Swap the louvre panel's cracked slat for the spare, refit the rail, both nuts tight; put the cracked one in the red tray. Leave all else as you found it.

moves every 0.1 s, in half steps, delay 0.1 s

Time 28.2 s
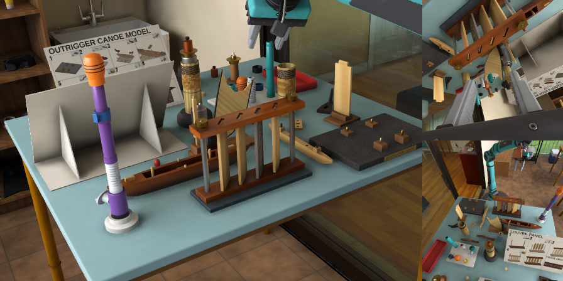C526 R516577517482582555402483492046

R418600548454608520500
R417598546453610519500
R417598545454608520500
R415594543455606521500
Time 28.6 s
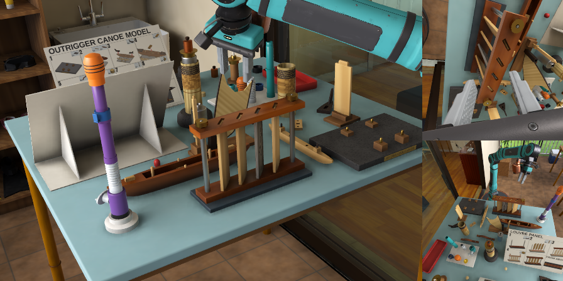C526 R501595526501594535421479558046

R418588541458600518500
R430572533466584516500
R447554525473564512500
R469530512483538509500
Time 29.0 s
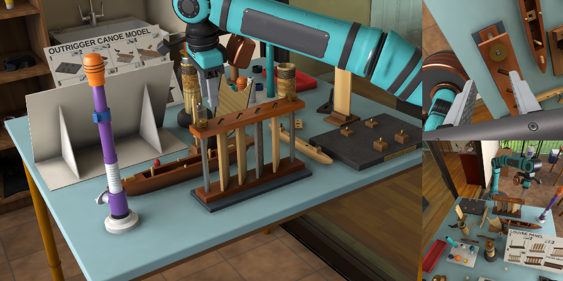C526 R486612534503600508472493596046

R485514505491520506500
hold
hold
R502498498500500500500
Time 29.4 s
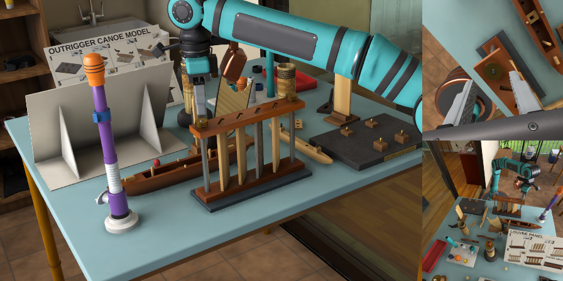C526 R482616536500600500490500599046

hold
hold
R502516498500516500500
R504534498500528500500
R504546498500528500500
